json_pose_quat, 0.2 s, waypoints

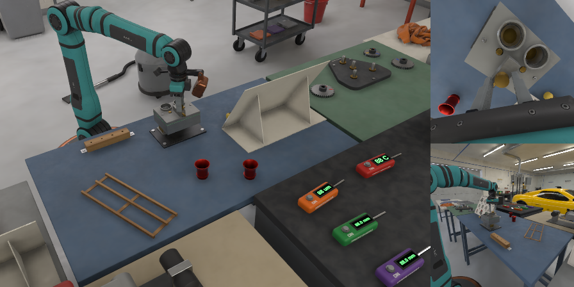R 415 411 152, 0 0 -100, -96 28 0, 36. Base. Camera 1762 331 1030, -77 12 -62, 16 99 0
{"arm": {"position": [0.415, 0.411, 0.152], "rotation": [0.002, 0.600, -0.800, 0.000], "gripper": 0.036}, "base": [0.000, 0.000, 0.000]}

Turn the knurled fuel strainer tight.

{"arm": {"position": [0.415, 0.411, 0.153], "rotation": [0.002, 0.808, -0.589, 0.001]}}
